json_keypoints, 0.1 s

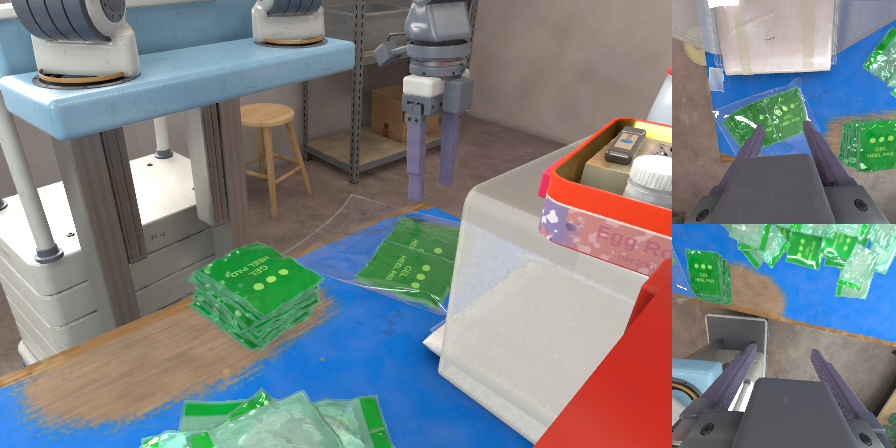R 451 -416 322, 0 0 -100, 0 -100 0, 80. L 678 49 156, 7 0 -100, -3 -100 0, 56. Camera 984 -477 433, -58 65 -49, 74 67 1
{"right": {"points": [450.6, -415.8, 441.8, 450.7, -365.8, 321.7, 450.7, -465.8, 321.8]}, "left": {"points": [669.7, 49.5, 276.2, 677.1, 11.4, 156.4, 679.7, 87.4, 156.6]}}

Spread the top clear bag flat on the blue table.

{"right": {"points": [450.7, -415.7, 441.9, 450.7, -365.7, 321.9, 450.6, -465.7, 321.9]}, "left": {"points": [708.5, 53.6, 234.3, 721.5, 14.7, 115.3, 726.2, 90.6, 115.3]}}
